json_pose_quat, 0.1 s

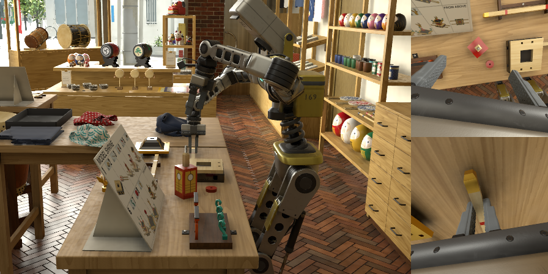R 377 -245 24, 1 30 -95, -100 1 0, 15. L 379 278 323, 24 -8 -97, -34 -94 0, 110. Base. Camera 401 1934 640, -4 -97 -24, -100 3 2
{"right": {"position": [0.377, -0.245, 0.024], "rotation": [0.108, -0.695, 0.703, 0.105], "gripper": 0.015}, "left": {"position": [0.379, 0.278, 0.323], "rotation": [0.020, 0.976, -0.174, 0.128], "gripper": 0.110}, "base": [0.000, 0.000, 0.000]}

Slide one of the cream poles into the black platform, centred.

{"right": {"position": [0.377, -0.248, 0.023], "rotation": [0.105, -0.696, 0.704, 0.101], "gripper": 0.000}}
